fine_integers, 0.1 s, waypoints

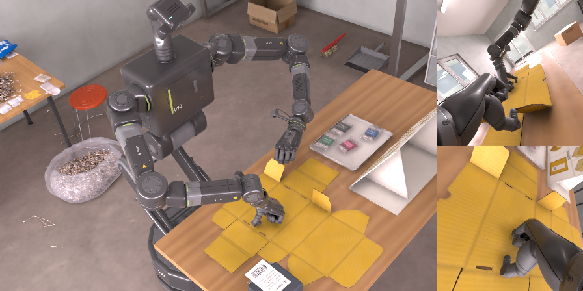R 499 -62 -8, -6 -26 -96, 25 93 -26, 11, tips 16 16 107, 20 42 63, 6 43 74, -10 40 66, -21 39 60. L 406 121 67, 16 -50 -85, -26 81 -53, 10, tips 17 -18 106, 21 -42 63, 6 -43 75, -10 -40 66, -22 -39 60. Base. Camera 1310 -857 1381, -59 46 -66, 69 71 -11
49949,-6205,-766,-4027,-30658,4119,1113,1579,1637,10662,2040,4194,6333,603,4306,7387,-988,4028,6602,-2125,3894,5976,40618,12059,6699,-4567,29061,-8251,985,1715,-1787,10620,2092,-4220,6332,641,-4323,7457,-994,-4034,6578,-2157,-3932,5965,0,0,0

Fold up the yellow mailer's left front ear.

49704,-6259,-1893,-4073,-30539,4053,977,1673,1724,10632,2114,4188,6367,602,4350,7406,-1020,4003,6671,-2093,3896,5932,40712,10948,6681,-4572,29023,-8336,939,1634,-1717,10660,2095,-4145,6392,641,-4416,7418,-1052,-4038,6588,-2101,-3946,6006,-29,-1,6
